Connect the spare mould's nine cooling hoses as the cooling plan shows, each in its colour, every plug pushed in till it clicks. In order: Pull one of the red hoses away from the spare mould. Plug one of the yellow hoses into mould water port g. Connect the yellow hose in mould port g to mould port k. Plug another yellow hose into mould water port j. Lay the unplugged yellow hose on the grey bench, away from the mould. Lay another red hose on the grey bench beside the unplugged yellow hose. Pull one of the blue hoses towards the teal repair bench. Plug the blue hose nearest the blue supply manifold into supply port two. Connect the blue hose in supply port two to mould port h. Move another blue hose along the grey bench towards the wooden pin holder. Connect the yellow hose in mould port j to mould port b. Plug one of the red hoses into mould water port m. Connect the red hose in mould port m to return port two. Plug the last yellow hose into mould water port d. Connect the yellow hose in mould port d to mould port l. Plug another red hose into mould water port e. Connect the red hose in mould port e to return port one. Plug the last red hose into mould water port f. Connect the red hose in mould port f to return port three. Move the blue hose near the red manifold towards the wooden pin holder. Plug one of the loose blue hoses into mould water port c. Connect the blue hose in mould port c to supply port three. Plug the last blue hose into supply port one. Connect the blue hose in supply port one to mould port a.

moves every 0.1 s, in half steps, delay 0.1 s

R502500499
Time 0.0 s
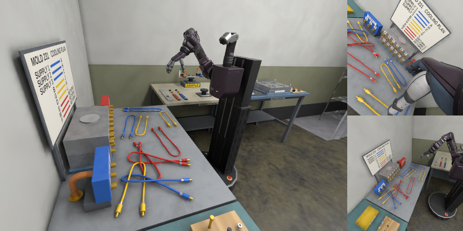C526 R508550507500600500409500458081t513490603i518589604m503590605r489590602l476588586e531499585

Rm500499500
Ri498500500m500484499r500491501l500498501
Ri496500500m500463488r500464495l502480506
Ri496500500m501453468r502446473l505455497
Ri497500500m502464463r502456456l506448473
Rm502483472l504466460
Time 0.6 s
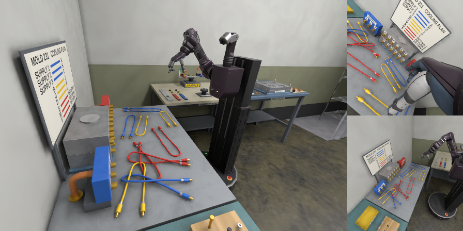C526 R507550507500600500409500458065t513490603i514589604m504546585r490543588l479555589e531499586

hold
Rm500498494l500500487
Rm500500496r500500498l501500498
R503496497r500500498l500500498
R503488497e500488500
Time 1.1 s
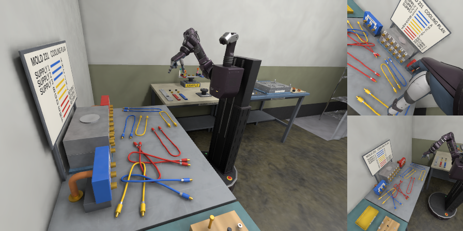C526 R507550507500600500409500458061t513489603i513589604m505536563r491533559l482532552e531499586

R502478499r500500498l500500499e500476500
R502468499l500500499e500466500
R502458499e500460500
R504448498r500500499e502456499
R504446498e502456499
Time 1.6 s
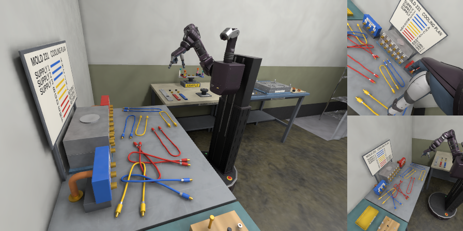C526 R507542507500600500409500458061t513489603i513589604m505537562r491533557l482532550e532493586

R503452497e500458500
R501456497r500501499e500458500
R502460499e500458500
R502458499e500458500
R502458499e500458500
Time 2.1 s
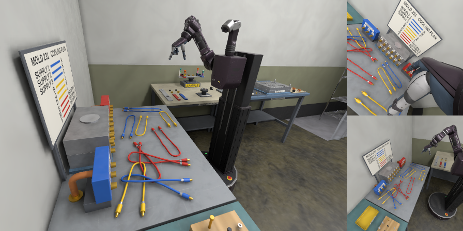C526 R508529507500600500409500458061t513489603i513589604m505537562r491534555l482532550e532481586

R502458499e500460500
R503460497e500460500
R503462497e499460498
R502460499e500460500
R502458499e500460500
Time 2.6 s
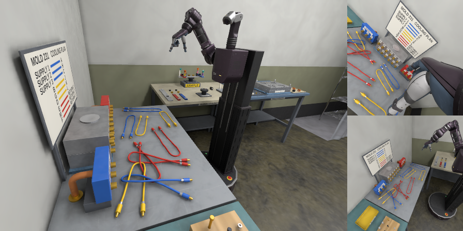C526 R508519507500600500409500458061t513489603i513589604m505537562r491534555l482532550e532470586

R502458499e500460500
R503460497e500458500
R503460497e500458500
R504460498e500458500
R502458499e500458500
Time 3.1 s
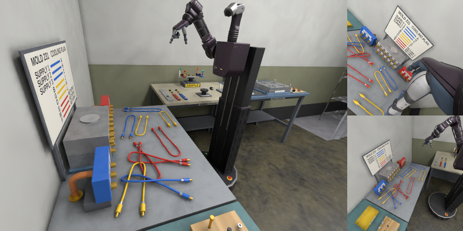C526 R508508507500600500409500458061t513489603i513589604m505537562r491534555l482532550e532459586

R502458499e500458500
R504466498e499460498
R503476497e497464499
R501486497e497480499
hold
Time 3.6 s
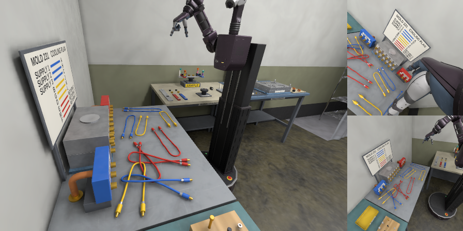C526 R508499507500600500409500458061t513489603i513589604m505537562r491534555l482532550e532449585

hold
R504498498
hold
hold
B502501501
B507504505
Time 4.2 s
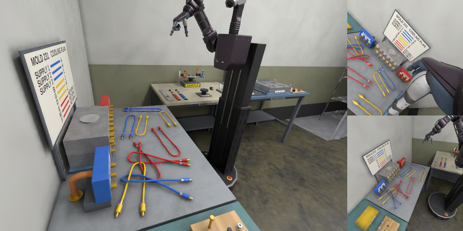C526 R508499507500600500409500458061t513489603i513589604m505537562r491534555l482532550e531448586

B514509511
B522514517
B529519522
B536523527
B541527531
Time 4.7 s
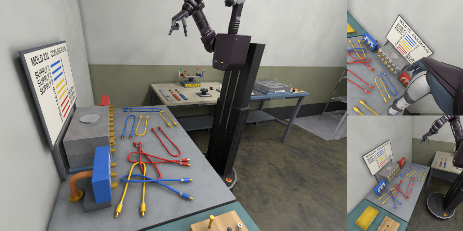C526 R505498494500600500411500454061t513489603i513589604m505537562r491534555l482532550e525448572

B546531536
B550533539
B553535541
B556537543
B558539545
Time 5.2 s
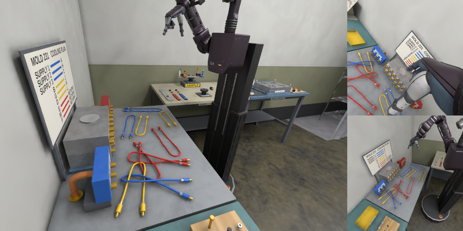C526 R499499454500600500418500442061t513489603i513589604m505537562r491534555l482532550e508448534

B559540546
B558539545
B557538544
B555536542
B551534539
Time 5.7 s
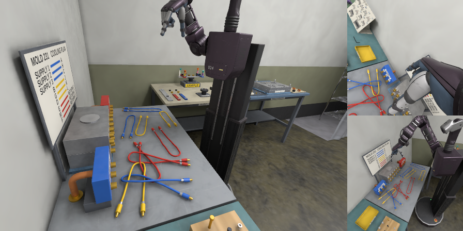C526 R500499403500600500429500429061t513489603i513589604m505537562r491534555l482532550e495448485

B547531536
B542527533
B535523528
B529519523
B522514517
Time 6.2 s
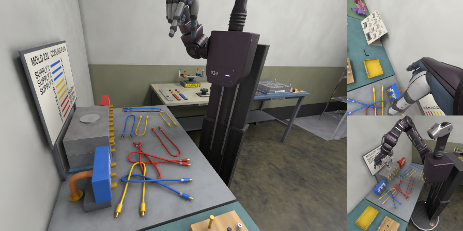C526 R506499364500600500439500421061t513489603i513589604m505537562r491534555l482532550e491448445

B516510512
B508505505
hold
hold
hold
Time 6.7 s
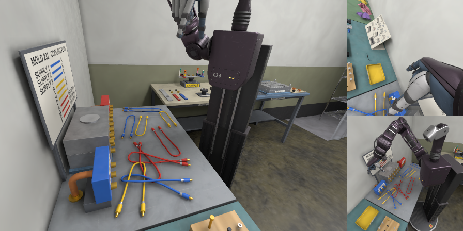C526 R509499353500600500442500418061t513489603i513589604m505537562r491534555l482532550e491448434

hold
hold
hold
hold
hold
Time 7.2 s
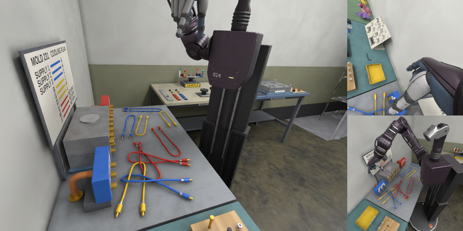C526 R509499354500600500442500418061t513489603i513589604m505537562r491534555l482532550e491448434

R493524509504486498500t500506501i500494501
R482552518507472495500t500510499i500489497
R466578527508456494500t500511495i500487492
R457594533511446495500t500512489i500487487e416564528
R455606538511440495500t500511488i500489490e415576531
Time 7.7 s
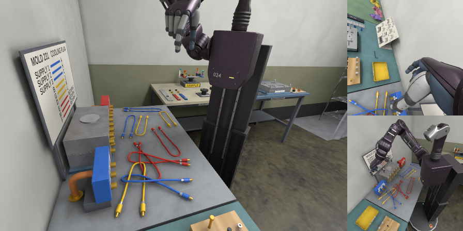C526 R505508357502600504458505409045t513499603i513577602m505537562r491534555l482532550e481454436

R460606538507442497500t500512491i500490494e422582532
R460606538506440498500t501511495i501490498e430588534
R460606538506440500500t501510498i501494499
R460604538504442500500t501509499i501495500
R460604538505440502500t500505500
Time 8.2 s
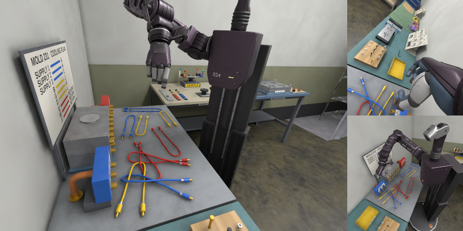C526 R493537368500599512512512402020t514516590i514561591m505537562r491534555l482532550e461476445

R460606538505440502500t500502499i501493498m500500499r500500499l501501499
R460606538505440502500t500498500i500497500m499500500r500500501l501500500e478572516
R460602538503440503500t501501500m500500501e485566511
R460604540503440503500t501506499i501494499m500500499r500500499e488566507
R459604541503440503500t502517494i503484492m500500497r500500497l500500498e492566501
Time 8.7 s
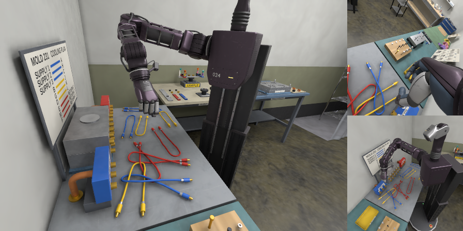C526 R481565378491599514561517423014t514520590i515556591m505537562r492534556l482533550e454497450

R458602539502440504500t500503499i500497499m500500499r500500499l500501500e496560495
R460602538502440506500t500496502i499507503m500500501r500500501l500500501
R460604540502438506500t499491504
R460606540502438504500
R459604541500440504500m500500501
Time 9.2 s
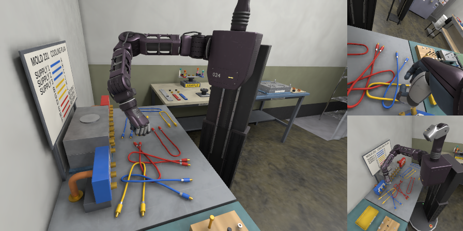C526 R469593389482598510592520467009t515525590i515554591m505536562r492534555l482533550e453514448

R460600538500442506500e512552476
R462596538500444506500e514550472
R465590536500448506500e516550476
R470580532499452507500e516546480
R476564525497462508500
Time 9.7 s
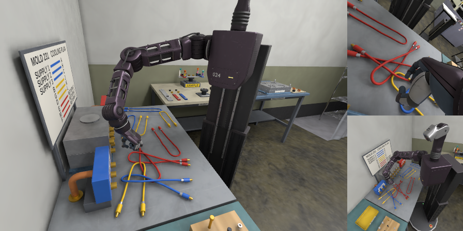C526 R458620399477597499596523517012t514522591i515556592m505536562r492534555l482532550e456529442

R482546518499472507500
R491522510500486504500
hold
hold
hold
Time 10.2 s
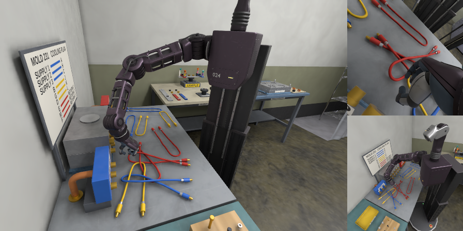C526 R454631403474596493589527536012t514522591i515556592m505536562r492534555l482532550e459536439

hold
hold
R504498500
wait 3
R501506508509482507500
R500514515520466511500
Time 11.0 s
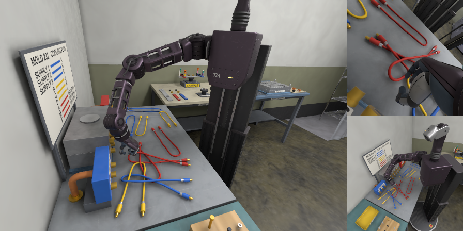C526 R454630403473596493589527536012t514522591i515556592m505536562r492534555l482532550e458535440

R499520513520466511500
R501524513515474511500
R501526508509484507500
R502524504
R503514501
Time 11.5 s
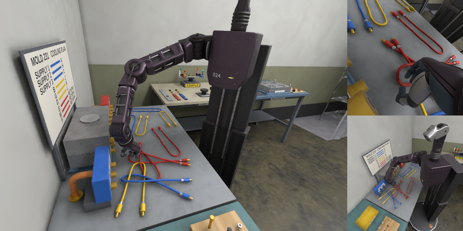C526 R453636407466594499575527560012t514522591i515556592m505536562r492534555l482532550e462539432

hold
R504500500
hold
hold
hold
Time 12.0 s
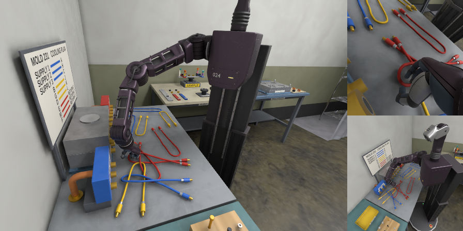C526 R453638407466594499575527561012t514522591i515556592m505536562r492534555l482532550e463541432

hold
R500502500
R500504500t500505500i500495500
hold
Ri500495500
Ri501495500
Ri501495500
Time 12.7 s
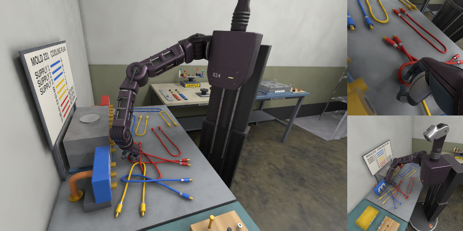C526 R453639407466594499575527561005t514527591i515552592m505536562r492534555l482532550e464542431

Rt500501500i501494500
Rt500497500i500494500
Ri500495499
Rt500503498i500497498m500500499l500500499
Rt500505499i500498499m500501500
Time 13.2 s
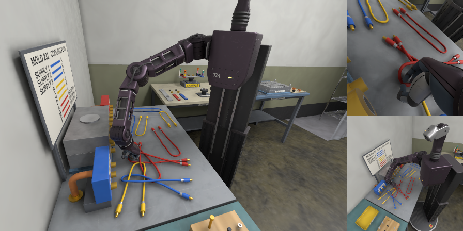C526 R453639407466594499575527561002t514526591i516544592m505536562r492534555l482532550e464542431

Rt500505500i500499500m500501500
Rt500504501m500500501
Rt500504500
R504486500498502501500t500505500
R504470500496504500500t500505500l500500501
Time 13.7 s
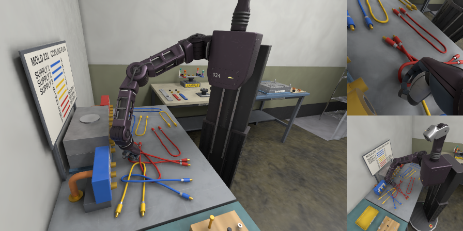C526 R453639407466594499575527561000t514532591i516543592m505537563r492534555l482532550e464542431

R504452505487508495500t501502498i501497498m500500499l500501500
R506438508477514492500t501502498i501496498m500500498r500500498l500501499
R507430512470518491500m500500497l501500498
R509426511466522490500m500500497r500500497l501500498
R511426511467524494500m500500497l500500498
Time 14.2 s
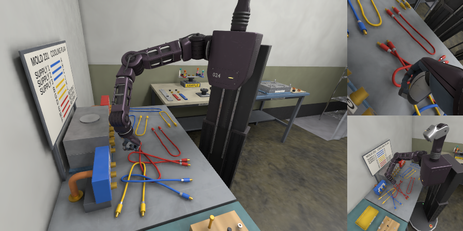C526 R454626408470594488581532549000t515533590i516542591m505537561r492534554l482533549e456531445

R512426508468524496500r500500498
R513428505473528498500r500501498l500501499
R512428504478532500500m500500499
R512428502486538502500t500502499i500498499
R513430501489542500500
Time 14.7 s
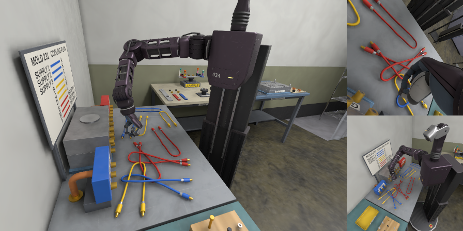C526 R457606409466589471590540517000t515533590i516542592m505537558r492535551l482534547e453520469

R515428500494548500500
R514426498498552501500
R512422497499556498500
R511416495498556494500
R507408497493544483500
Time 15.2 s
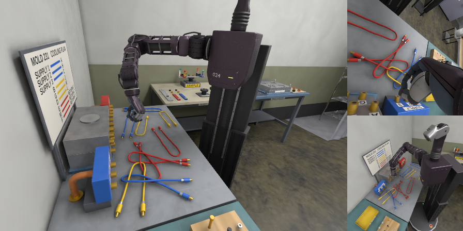C526 R459586410455588484588540474000t514533590i516542592m505537557r492535551l482534547e456514481

R506404500482532473500
R512428504460514471500
R521458509443498478500
R537480511445494488500i501499499
R551486507457498496500t501501499
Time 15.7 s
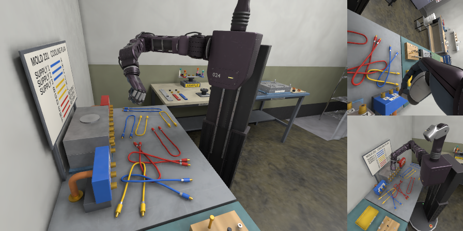C526 R463567410469590470585512448000t514533590i516542592m505537557r492535551l482534547e463512497

R541466500476500499500t500501499
R523440497
R509438496i500498499e508504510
R504450498
R502474499
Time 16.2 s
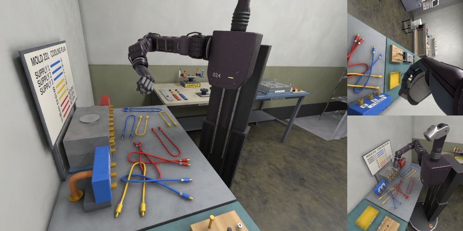C526 R471556410470583452585500448000t514533590i517542591m505537557r492535551l482534547e469513507

R501490497
Rt501502499
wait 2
Rt500502499
R501502497
hold
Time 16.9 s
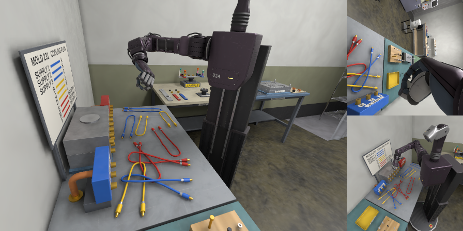C526 R470552410471583452585500448000t515533590i517542591m505537557r492535551l482534547e469513507

hold
hold
R498528494509490501500t500501499i500499499
R491560493517480504500t500496500i499505500m500500502r500500502l500500501
R479594487525470503500t500491501i499512501m500500504l500499503
